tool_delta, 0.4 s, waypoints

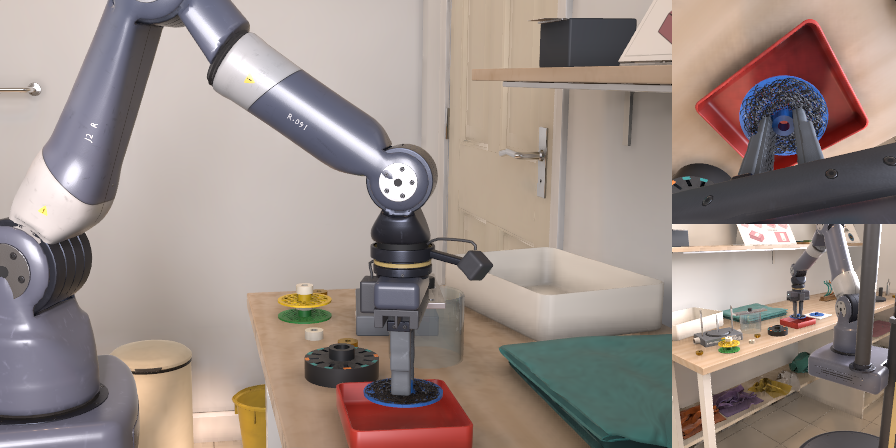R 73 332 953, 1 100 0, -20 0 -98, 21. Camera 391, 0 16 99, 100 0 0

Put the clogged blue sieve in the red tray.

R501499512500500500490
